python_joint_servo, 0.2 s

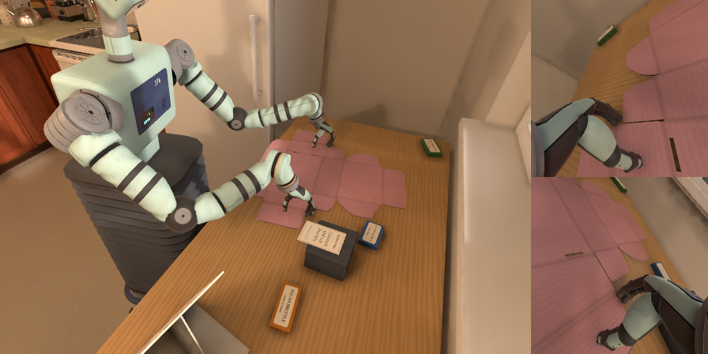R joints 49 14 -39 80 50 -97 67, 541 -28 798, -18 -4 -98, 96 19 -18, 58, tips 12 4 104, 18 75 105, 3 74 105. L joints 40 12 22 74 22 -100 51, 583 373 798, -15 -10 -98, -81 -55 18, 59, tips 12 -4 105, 18 -74 105, 4 -76 105. Torso joints 246. Base. Camera 621 -710 1497, -20 75 -63, 97 24 -2
right.servo_j([0.854, 0.236, -0.673, 1.389, 0.873, -1.688, 1.165])
right.gripper.move(0.058)
right.move_thumb(0.012, 0.004, 0.104)
right.move_index(0.018, 0.075, 0.105)
right.move_middle(0.003, 0.074, 0.105)
left.servo_j([0.699, 0.205, 0.379, 1.290, 0.384, -1.743, 0.892])
left.gripper.move(0.059)
left.move_thumb(0.012, -0.004, 0.105)
left.move_index(0.018, -0.074, 0.105)
left.move_middle(0.004, -0.076, 0.105)
torso.move(0.246)
base.move(0.000, 0.000, 0.000)

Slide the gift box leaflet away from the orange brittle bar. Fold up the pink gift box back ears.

right.servo_j([0.790, 0.271, -0.663, 1.497, 0.889, -1.755, 1.212])
right.gripper.move(0.057)
right.move_index(0.018, 0.073, 0.105)
left.servo_j([0.642, 0.204, 0.311, 1.372, 0.452, -1.805, 0.965])
left.gripper.move(0.056)
left.move_index(0.018, -0.073, 0.105)
left.move_middle(0.004, -0.073, 0.106)
